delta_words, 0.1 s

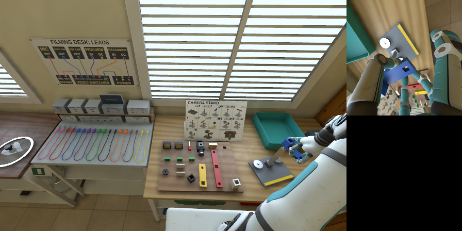R 630 687 387, -1 100 6, -96 1 -27, 33, tips 0 -25 146, 89 -29 145, 13 20 145, -13 21 145, -100 -32 140. Base. Camera 1722, 0 71 70, 100 0 0

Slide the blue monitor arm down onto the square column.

R down 11 away 1 tipnear 1 close 15t500529481i500500500m496476488r504474486l500500500 B500500500
